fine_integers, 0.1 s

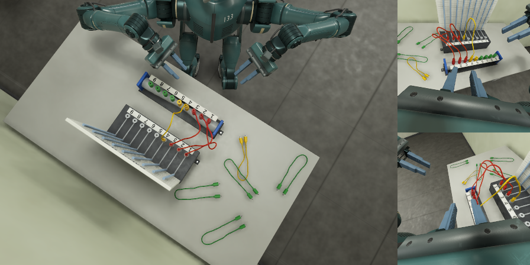R 403 -115 329, 45 65 -61, 82 -57 -1, 34. L 407 111 324, 45 -63 -63, -81 -58 0, 30. Base. Camera 736 -20 1187, -13 -1 -99, -6 100 0
40296,-11460,32882,-22131,-11568,-10874,3398,40701,11082,32377,22430,-11551,10783,2954,0,0,0

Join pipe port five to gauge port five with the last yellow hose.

40330,-11451,32867,-22132,-11565,-10872,3398,42435,11650,31099,23097,-10983,10728,2183,8,-2,0
